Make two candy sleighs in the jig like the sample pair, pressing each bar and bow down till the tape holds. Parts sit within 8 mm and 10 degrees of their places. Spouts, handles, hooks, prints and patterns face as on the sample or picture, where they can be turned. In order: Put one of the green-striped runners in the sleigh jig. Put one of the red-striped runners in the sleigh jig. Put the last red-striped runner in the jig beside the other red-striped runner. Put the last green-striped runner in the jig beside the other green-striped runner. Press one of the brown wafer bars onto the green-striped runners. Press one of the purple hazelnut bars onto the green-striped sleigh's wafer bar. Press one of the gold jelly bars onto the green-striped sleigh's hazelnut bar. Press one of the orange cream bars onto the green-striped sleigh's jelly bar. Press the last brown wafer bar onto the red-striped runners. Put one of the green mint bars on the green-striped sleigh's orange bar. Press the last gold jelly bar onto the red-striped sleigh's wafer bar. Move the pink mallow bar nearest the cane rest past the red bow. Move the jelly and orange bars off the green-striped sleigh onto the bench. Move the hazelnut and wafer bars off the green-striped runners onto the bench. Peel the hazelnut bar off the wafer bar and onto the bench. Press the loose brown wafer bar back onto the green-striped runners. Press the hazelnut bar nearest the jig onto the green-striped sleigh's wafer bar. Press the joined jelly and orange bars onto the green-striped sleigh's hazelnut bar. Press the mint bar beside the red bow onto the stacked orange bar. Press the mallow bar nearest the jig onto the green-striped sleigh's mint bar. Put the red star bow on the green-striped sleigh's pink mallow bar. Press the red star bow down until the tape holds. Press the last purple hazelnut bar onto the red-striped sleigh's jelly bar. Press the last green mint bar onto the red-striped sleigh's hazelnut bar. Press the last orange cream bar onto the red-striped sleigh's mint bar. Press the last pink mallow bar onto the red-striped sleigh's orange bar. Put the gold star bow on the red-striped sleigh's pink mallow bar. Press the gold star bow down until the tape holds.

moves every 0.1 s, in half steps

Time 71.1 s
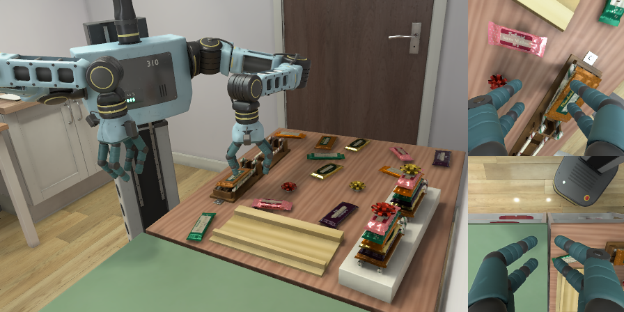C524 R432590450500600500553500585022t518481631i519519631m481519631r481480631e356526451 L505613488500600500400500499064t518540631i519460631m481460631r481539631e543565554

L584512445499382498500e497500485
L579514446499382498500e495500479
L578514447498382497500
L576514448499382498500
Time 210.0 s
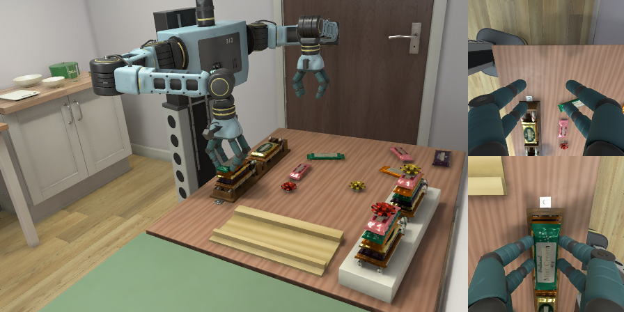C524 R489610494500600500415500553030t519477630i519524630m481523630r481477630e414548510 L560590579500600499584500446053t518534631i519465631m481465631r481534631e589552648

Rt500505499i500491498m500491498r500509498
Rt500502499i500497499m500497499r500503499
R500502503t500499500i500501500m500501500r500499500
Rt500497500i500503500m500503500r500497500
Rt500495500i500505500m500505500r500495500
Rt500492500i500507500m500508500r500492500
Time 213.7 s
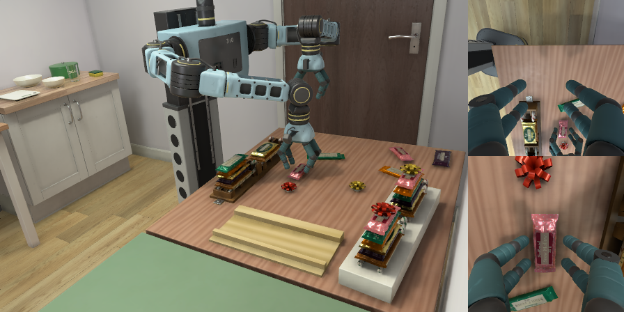C524 R540626513500600500415500553042t519471631i519530631m481529632r481471631e465555513 L561590579500600499584500446053t518534631i519465631m481465631r481534631e589552648

R499524498t500505500i500494500m500494500r500505500
Rt500505500i500494500m500494500r500506500
Rt500505500m500494500r500506500
Rt500505500i500494500m500494500r500506500
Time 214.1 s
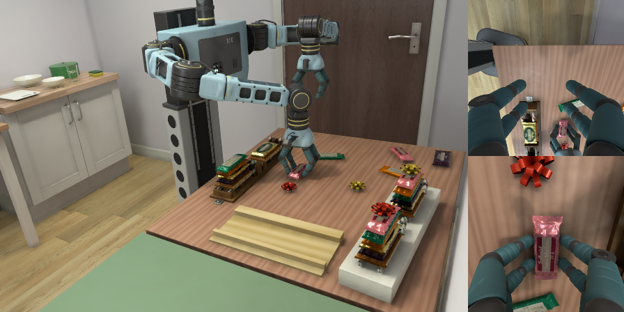C524 R540629513500600500415500553034t519476631i519527632m481525632r481475631e465556514 L560590579500600499584500446053t518534631i519465631m481465631r481534631e589552648

Rt500501500i500497500m500499500r500500499
Rt500503499i500493498m500493498r500506498
Rt500506498i500488497m500487496r500511497
Rt500509497i500484495m500483495r500515496
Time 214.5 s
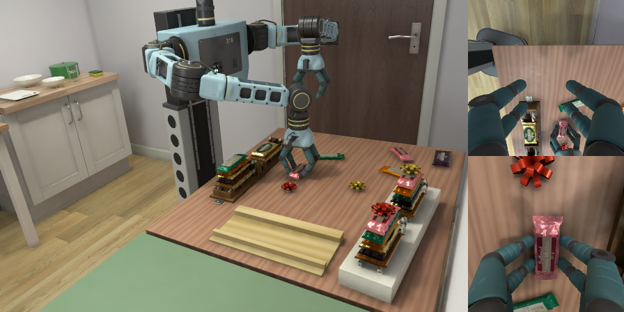C524 R540629513500600500415500553031t519478631i519525631m481524631r481477631e465556514 L561590579500600499584500446053t518534631i519465631m481465631r481534631e589552648

R500502500
R500498500m500485496
R499488498i500486496
R494462499
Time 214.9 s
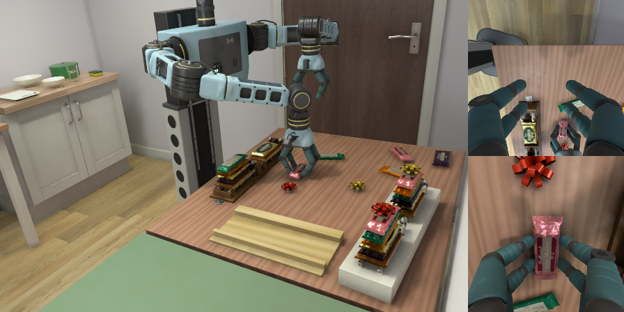C524 R540628513501600500415500553030t519478631i519525631m481524631r481477631e465556514 L561590579500600499584500446053t518534631i519465631m481465631r481534631e589552648

R485434496
R455412488
R425402477
R395406467
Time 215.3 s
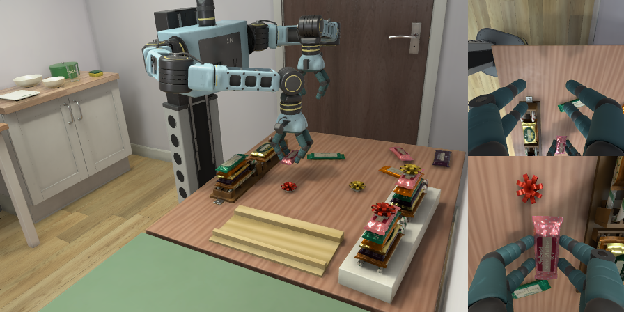C524 R533614511501600500415501553030t519478631i519525631m481524631r481477631e458550510 L561590579500600499584500446053t518534631i519465631m481465631r481534631e589552648

R376414461e384458472
R367424457e371462481
R363434455
R358446456
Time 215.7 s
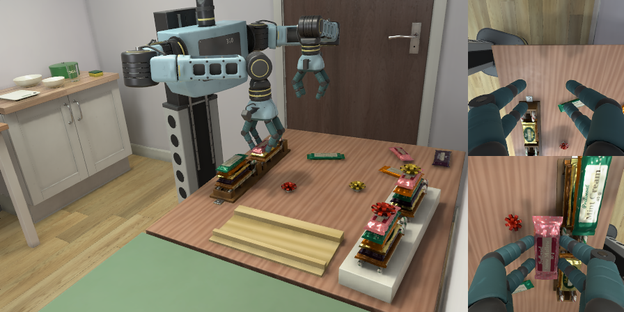C524 R511602504502600499415502553030t519478631i519525631m481524631r481477631e436543507 L560590579500600499584500446053t518534631i519465631m481465631r481534631e589552648

R361462457
R381490464
R413514474
R451520486
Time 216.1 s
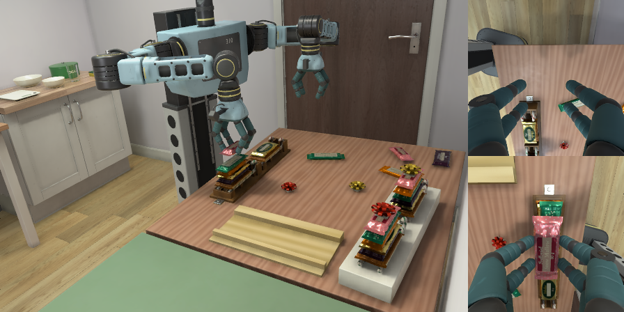C524 R493600498502600500415502553030t519478631i519525631m481524631r481477631e417544509 L560590579500600499584500446053t518534631i519465631m481465631r481534631e589552648

R477514495
R493504500
hold
hold
R500510500500498503500
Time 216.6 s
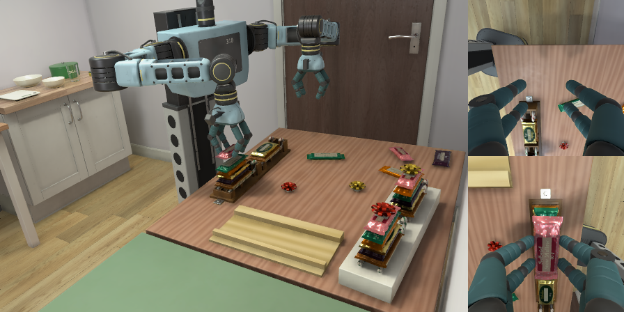C524 R491602497501600500415501553030t519478631i519525631m481524631r481477631e415545510 L560590579500600499584500446053t519534631i519465631m481465631r481534631e589552648

R502522499500496503500
R502528499
R501524502
R500518503
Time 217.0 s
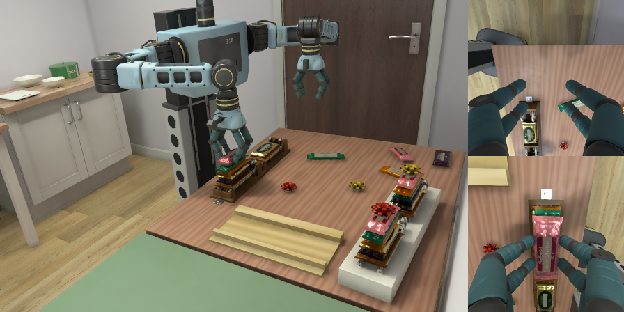C524 R491606497499600500414499551030t519478631i519525631m481524631r481477631e416546509 L561590578500600499584500446053t518534631i519465631m481465631r481534631e589552648

R500512503
hold
hold
hold
Rt500506498i500490497m500489497r500511497
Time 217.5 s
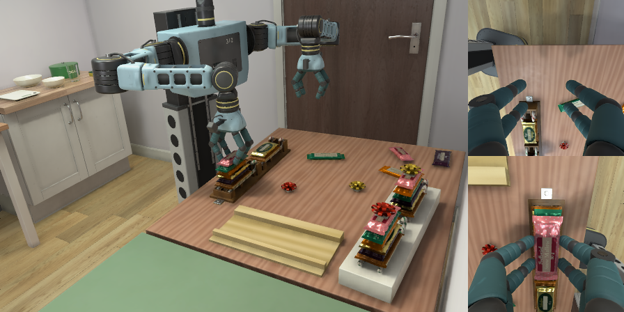C524 R491607497500600500414500551031t519478631i519525631m481524631r481477631e416547509 L560590579500600499584500446053t518534631i519465631m481465631r481534631e589552648

Rt500502499i500496499m500496499r500504499
R498502501t500499500i500501500m500501500r500499500
R498500501t500497500i500503500m500503500r500497500
R498494501t500495500i500505500m500505500r500495500
R500484503500498500500t500488500i500511500m500510500r500489500
R504462502500496500500t500491501i500508500m500508500r500491500
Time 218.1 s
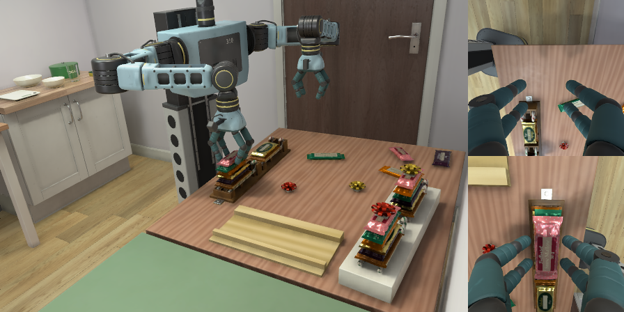C524 R491606497500600500414500551046t519470631i519532631m481530631r481470631e416546509 L560590578500600499584500446053t518534631i519465631m481465631r481534631e589552648

R514444502500488500500i500504500r500494500
R550442498500468500500m500502500
R588456496500448500500
R615482492500430500500e614480488
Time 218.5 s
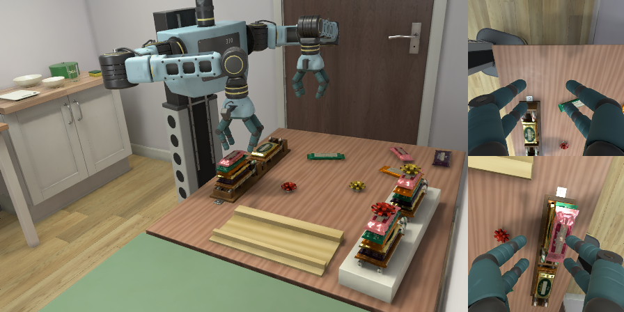C524 R500597496499600500406499533052t519466632i519534631m481534631r481467631e423544508 L560590579500600499584500446053t518534631i519465631m481465631r481534631e589552648

R623508493500420500500e626492494
R616538494499414498500
R603564496499412498500
R581592496498414497500
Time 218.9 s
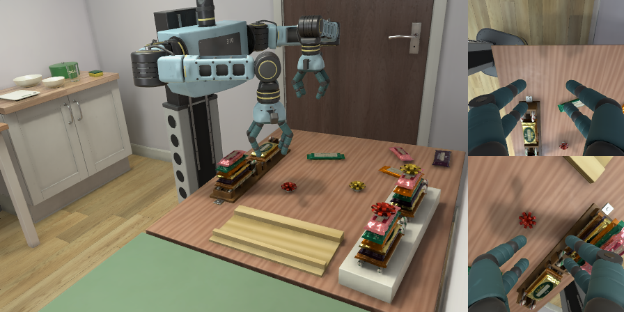C524 R519604495499600501401499485052t519466632i519534631m481534631r481467631e442544507 L561590579500600499584500446053t518534631i519465631m481465631r481534631e589552648

R559608497498418497500
R538604498498434497500
R520586500499450498500
R508554501499472498500
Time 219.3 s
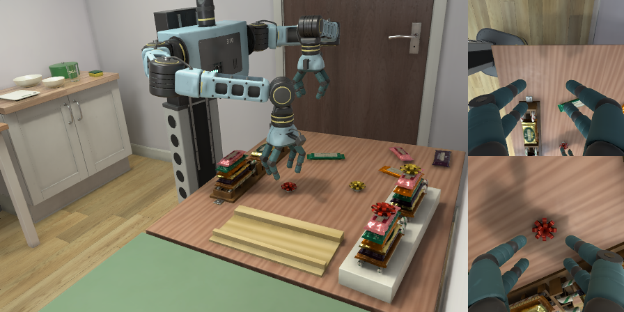C524 R526620494499600500413499450052t519466632i519534631m481534631r481467631e452551508 L561590579500600499584500446053t518534631i519465631m481465631r481534631e589552648

R501528502
R498510501499496498500
R498502501
hold
hold
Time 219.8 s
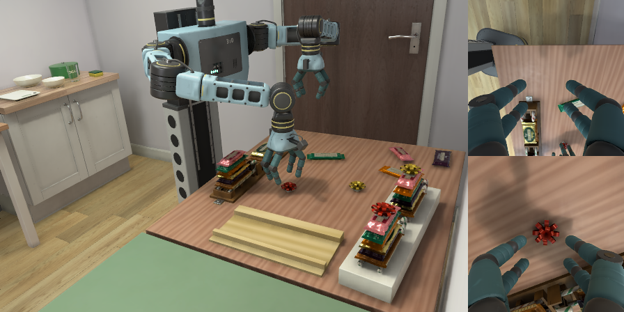C524 R526622494499600500415499447052t519466632i519534631m481534631r481467631e452553509 L561590579500600499584500446053t518534631i519465631m481465631r481534631e589552648

R496502498499482498500
R495504496499464498500
R493506493500450497500
R493506493502450499500
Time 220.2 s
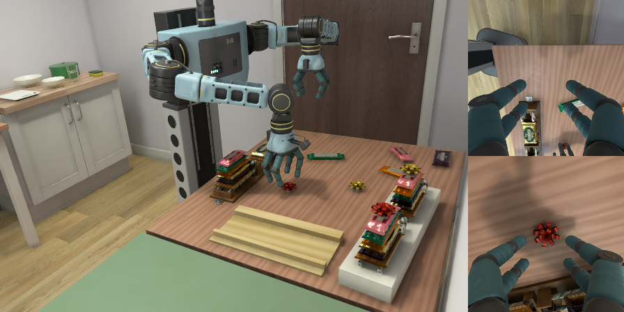C524 R526623493500600500424500435052t519466632i519534631m481534631r481467631e452553508 L561590579500600499584500446053t518534631i519465631m481465631r481534631e589552648

R494514495500464500500
R496524498500480500500
R498528501
R498524501
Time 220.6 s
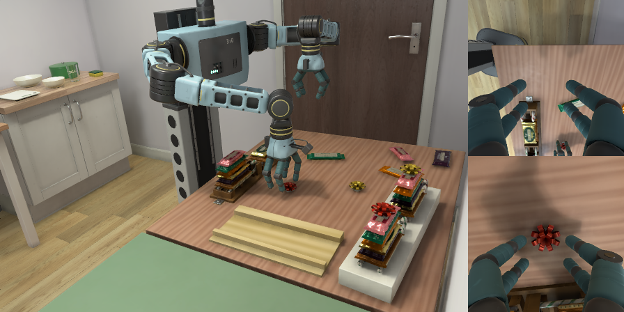C524 R525627492500600500436500423052t519466632i519534631m481534631r481467631e452555509 L561590579500600499584500446053t518534631i519465631m481465631r481534631e589552648

R498516501
hold
hold
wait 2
Rt500512500i500488500m500488500r500512500
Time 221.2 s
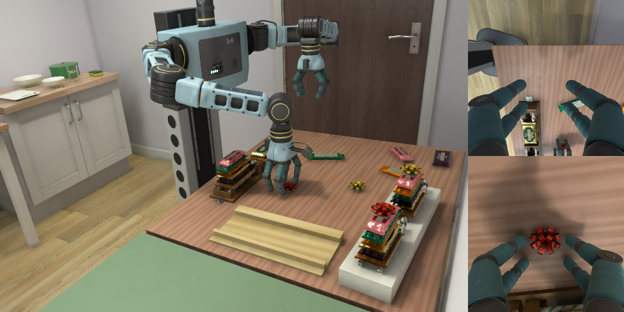C524 R525628492500600500436500423052t519466632i519534631m481534631r481467631e452556509 L561590579500600499584500446053t518534631i519465631m481465631r481534631e589552648

hold
Ri500488500m500489500r500511500
Rt500504499i500494499m500494499r500505499
R498494501m500497498
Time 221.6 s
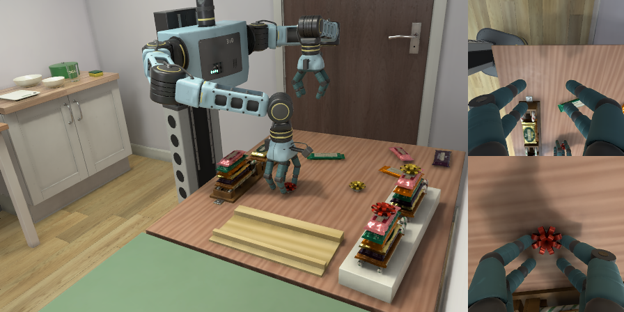C524 R525628492501600500436500423036t519475632i519527632m481523632r481478631e452556509 L561590579500600499584500446053t518534631i519465631m481465631r481534631e589552648

R498488501
R498472501
R497448502500498500500
R492420503500492500500
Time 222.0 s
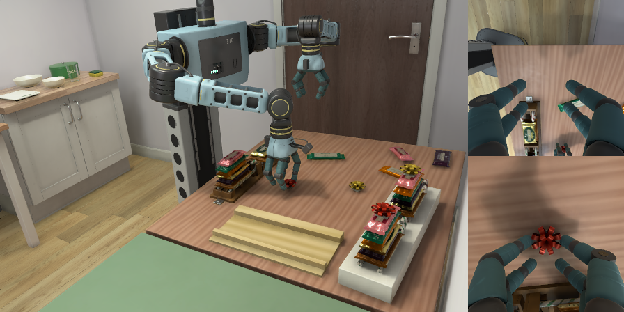C524 R525626492501600500436500423035t519475632i519526631m481521630r481478631e451554508 L561590579500600499584500446053t518534631i519465631m481465631r481534631e589552648

R481394504500482500500
R463380507500470500500e460446492
R438384510500462500500t500505498i500493498m500498500r500503499
R412402514500458500500
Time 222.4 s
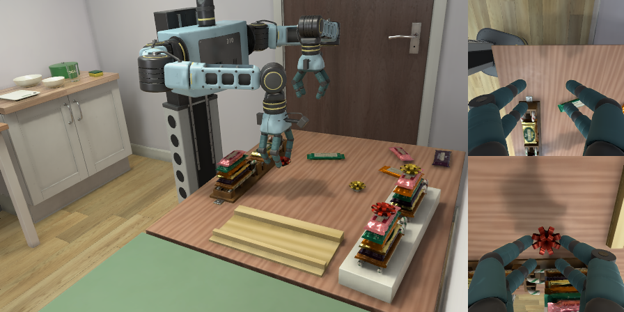C524 R521606493501600500447500415034t519476631i519526631m481521630r481479630e444546507 L561590579500600499584500446053t518534631i519465631m481465631r481534631e589552648

R388426516501456502500
R372450517501456502500
R363468519500456503500
R373486519500462503500
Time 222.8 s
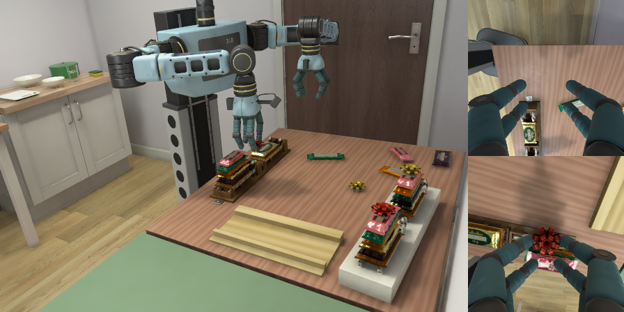C524 R501596496502600499470500405032t519477630i519525631m481519630r481481630e424544507 L560590579500600499584500446053t518534631i519465631m481465631r481534631e589552648

R394500517501472502500
R428506512501482502500
R460506509
R483504504
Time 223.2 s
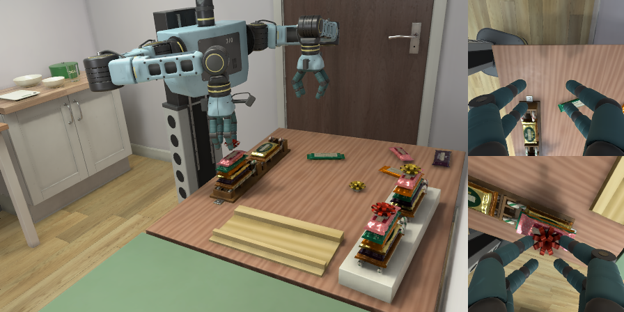C524 R487596498502600499483500401032t519477630i519525631m481519630r481481630e411545511 L560590579500600499584500446053t518534631i519465631m481465631r481534631e589552648

hold
R498500501501500502500t500503500
hold
hold
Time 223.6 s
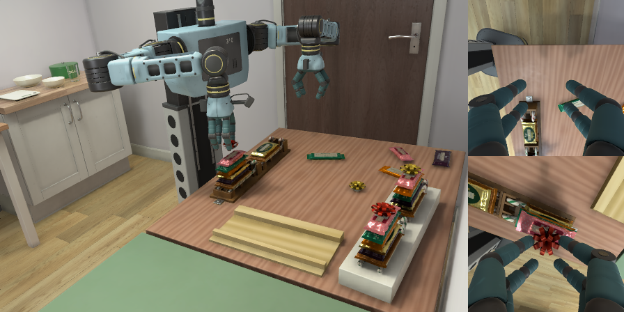C524 R486597498501600500483500401031t519477631i519524631m481519630r481481630e411545511 L560590579500600499584500446053t518534631i519465631m481465631r481534631e589552648

R500510503
R500520500
R500526500
R500524500
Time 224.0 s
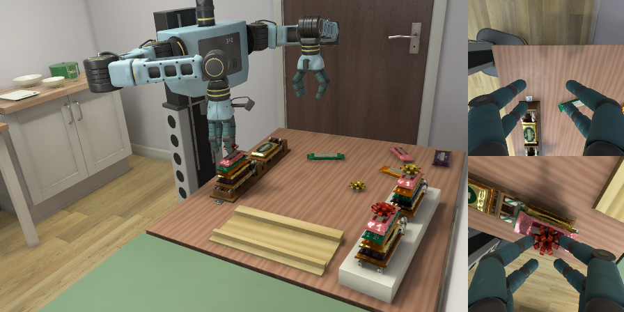C524 R487599498500600500483500401031t519477631i519524630m481519630r481481630e411546511 L560590579500600499584500446053t518534631i519465631m481465631r481534631e589552648

R500518503
R500512503
hold
hold
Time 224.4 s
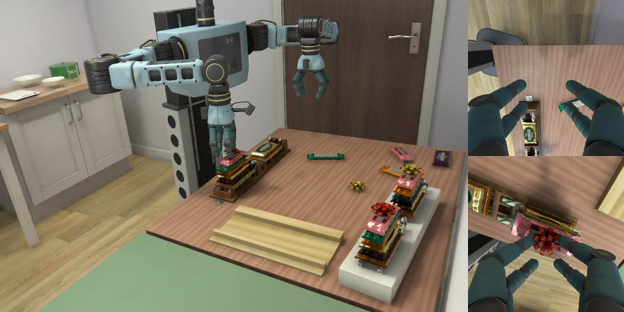C524 R487602498501600500483500401031t519477631i519524630m481519630r481481630e411547511 L560590579500600499584500446053t518534631i519465631m481465631r481534631e589552648

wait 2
Rt500501500i500498500
Rt500499500i500501500
Rt500498500i500502500m500502500r500498500
Rt500496500i500504500m500505500r500495500
Rt500494500i500506500m500509501r500492501
Rm500508501r500492501
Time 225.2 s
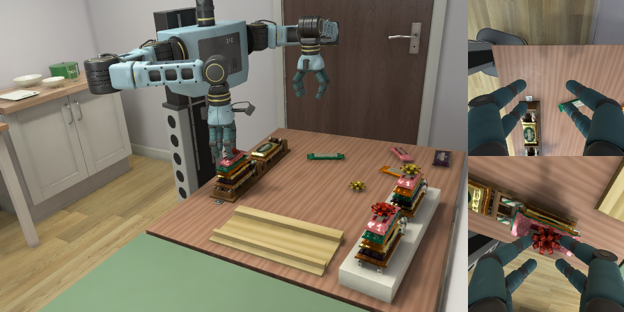C524 R487602498501600500483500401038t519473631i519527631m481523630r481477630e411547511 L560590579500600499584500446053t518534631i519465631m481465631r481534631e589552648

Ri500502500m500507501r500493501
hold
hold
R500496503
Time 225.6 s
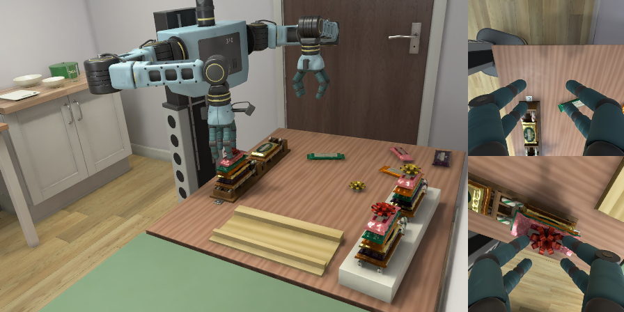C524 R487602498501600500483500401043t519470631i519530631m481529631r481471631e411547511 L560590579500600499584500446053t518534631i519465631m481465631r481534631e589552648

hold
R500494503
R498482501
R498462501
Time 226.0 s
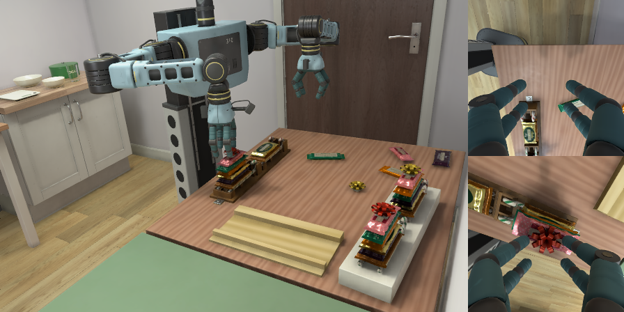C524 R487600498501600500483500401043t519470631i519530631m481529631r481471631e411547511 L560590579500600499584500446053t518534631i519465631m481465631r481534631e589552648

R499452513
R504460534
R505478545
R506496543501498502500
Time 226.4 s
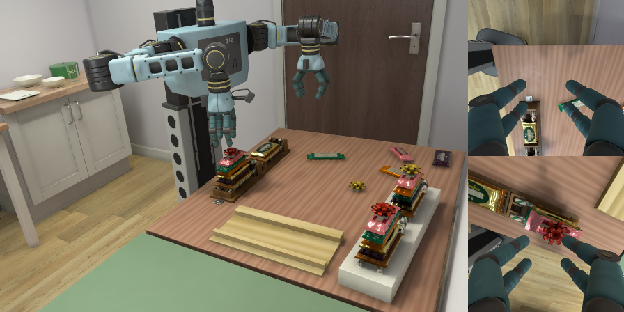C524 R487595503501600500483500401043t519470631i519530631m481529631r481471631e411545511 L560590579500600499584500446053t518534631i519465631m481465631r481534631e589552648

R505506531e506494498
R503514518
R501516509
R498516504
